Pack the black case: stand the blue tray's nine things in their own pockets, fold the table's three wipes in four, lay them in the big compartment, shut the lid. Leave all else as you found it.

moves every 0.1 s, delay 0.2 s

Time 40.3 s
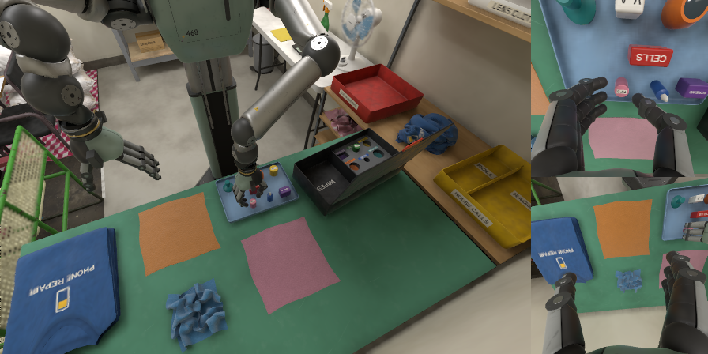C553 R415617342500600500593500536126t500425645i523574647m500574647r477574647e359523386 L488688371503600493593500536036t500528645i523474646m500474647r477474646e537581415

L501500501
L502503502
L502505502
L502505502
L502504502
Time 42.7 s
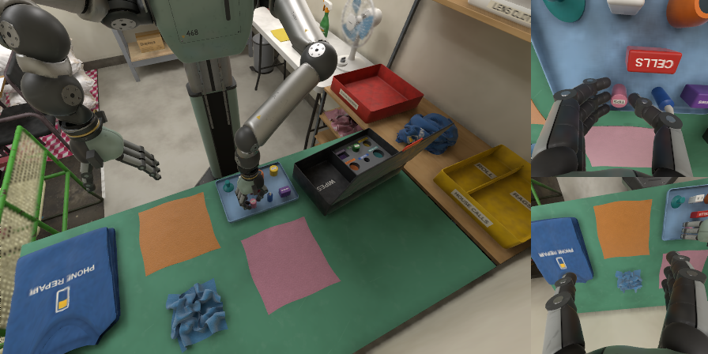C553 R415617342500600500593500536126t500425645i523574647m500574647r477574647e359523386 L490695371503600493593500536024t500521645i523480646m500480647r477479646e537585416

Lt500491497
Li500502499m500507498r500503499
Li500502500
Lt500495499m500509498
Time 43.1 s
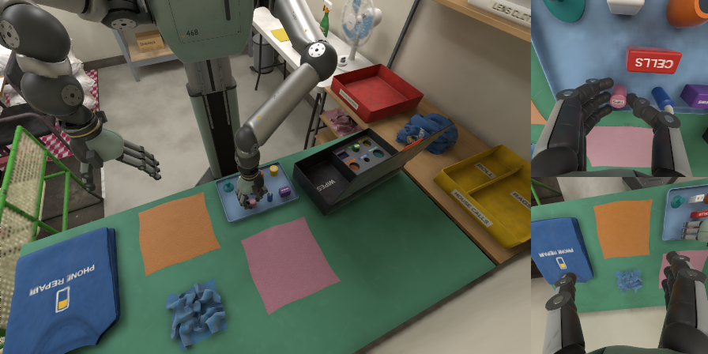C553 R415617342500600500593500536126t500425645i523574647m500574647r477574647e359523386 L490695371503600493593500536021t500518644i523483646m500480647r477483646e537585416

hold
L500497501t500496499r500500501
L500488501m500507498
L501476501t500497499i500499500m500506498r500499501e506484499
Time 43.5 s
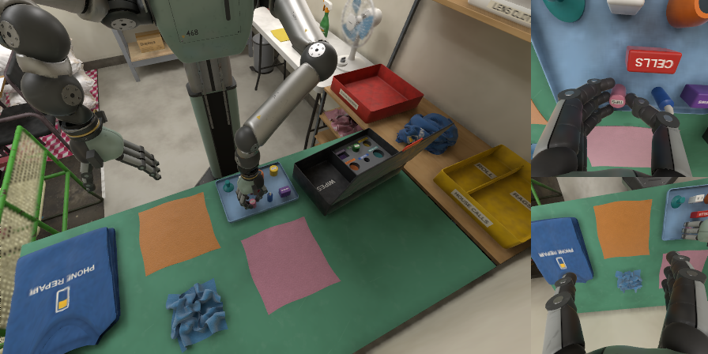C553 R415617342500600500593500536126t500425645i523574647m500574647r477574647e359523386 L490695371503600493593500536020t500517644i523485646m500479647r477485645e537585416

L504465502t500498499e510477499
L508460504r500499500e513475500
L519466508500500501500t500499500i500499501m500505499
L532476512m500505499
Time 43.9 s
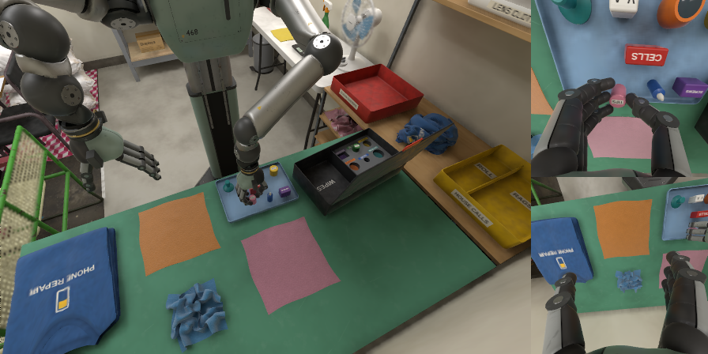C553 R415617342500600501593500536126t500425645i523574647m500574647r477574647e359523386 L490683372503600493593500536021t500518645i523484646m500480647r477484646e542576416

L541482515t500498499m500506498
L544486516500500501500t500497499
L546489516m500505499e537488524
L546490516500500501500
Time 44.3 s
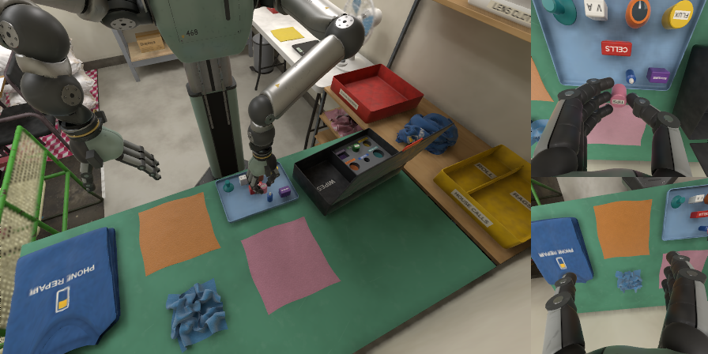C553 R415617342500600500593500536126t500425645i523574647m500574647r477574647e359523386 L505673377502600492593501536021t500519645i523483647m500480647r477484646e558570424

L547493515
L547497513
L548498512
L549499512499500501500
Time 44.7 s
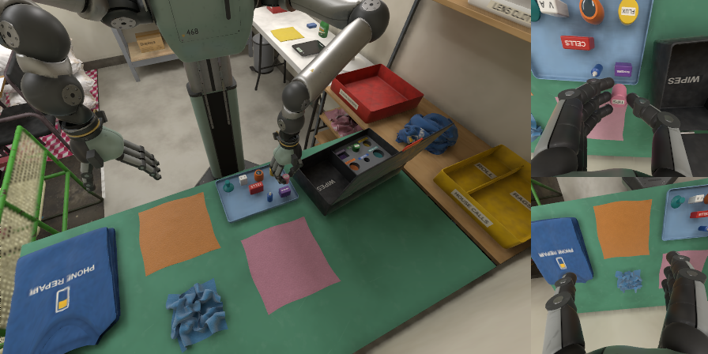C553 R415617342500600501593500536126t500425645i523574647m500574647r477574647e359523386 L525670384500600492593502536021t500519645i523483647m500480647r477484646e573566438

L548500513t500497499e523494530
L549500513e519493528
L547499512e517498527
L548499512t500498500e517500528
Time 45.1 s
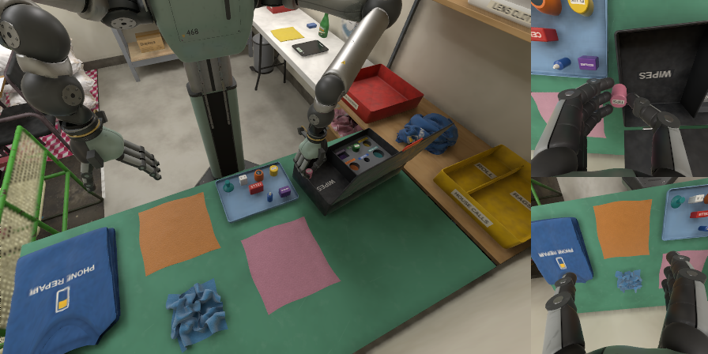C553 R416617342500600500593500536126t500425645i523574647m500574647r477574647e359523386 L543670389499600491593504536021t500519645i523483647m500480647r477484646e581565449

L547499512e514499526
L548499512499500501500e512498526
L547500513r500499500e508499524
L548499512i500499500m500504499e508499519
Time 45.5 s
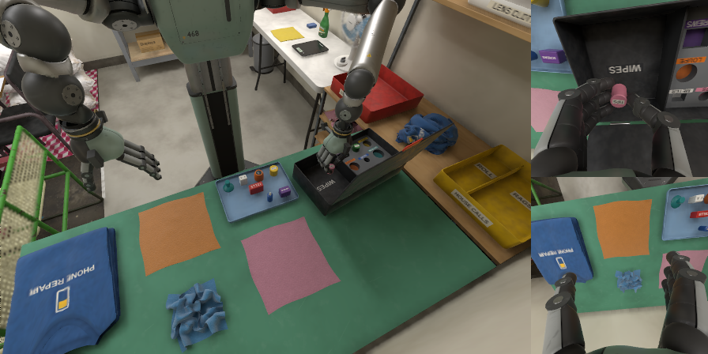C553 R416617342500600500593500536126t500425645i523574647m500574647r477574647e359524386 L564670395499600491593504536021t500520645i523483647m500481647r477484646e588564462

L548500512m500503499e505501516
L547499512t500498499e505501514
L547499512499499500500e502500513
L547498512e502499509
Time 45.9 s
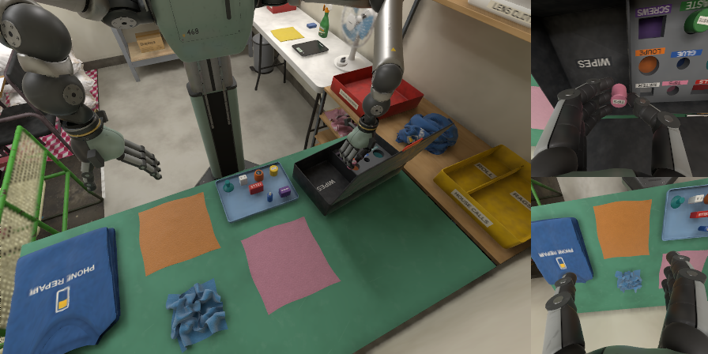C553 R416617342500600500593500536126t500425645i523574647m500574647r477574647e359523386 L585670400498600490593505536021t500520646i523483647m500481647r477483646e592563473

L546500511
L542504510500500500500t500497499m500504499
L530514506t500496499i500501500m500505499
L515522499
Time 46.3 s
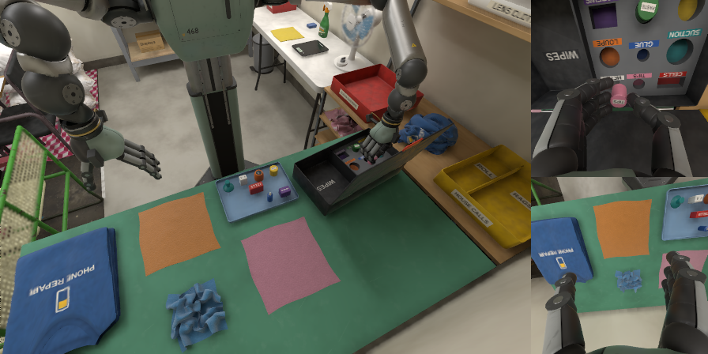C553 R416617342500600500593500536126t500425645i523574647m500574647r477574647e359522386 L606670406498599489593506536022t500520645i523482647m500481647r477483646e593563478

L506522497
L501516498499500500500
L499508500t500497499m500504498
Lt500498499
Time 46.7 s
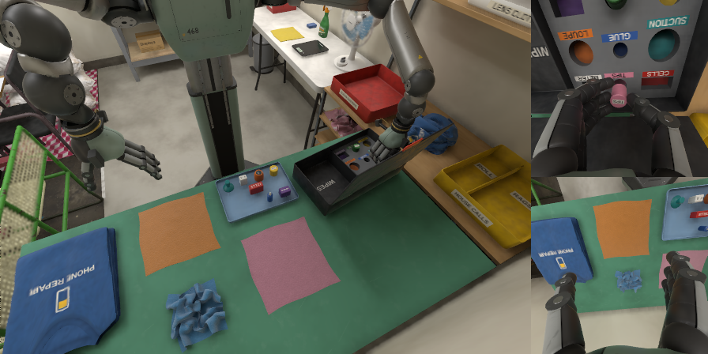C553 R416617342500600500593500536126t500425645i523574647m500574647r477574647e359522386 L615678407497599490593506536021t500519645i523483647m500480647r477483646e592568473

Li500499500
Lm500504499
L499499500t500497499m500505499
Lt500496499i500501499r500501500
